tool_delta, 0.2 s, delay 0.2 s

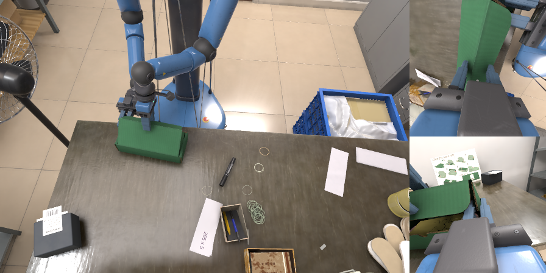R -293 889 519, -16 -1 -99, -99 2 16, 16. L -179 838 504, -3 96 -26, 13 26 96, 45. Base. Camera 973, 4 88 47, 100 -5 0

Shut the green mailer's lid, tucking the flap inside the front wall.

R500502473498498500500 L500500503499500500499 B500500500
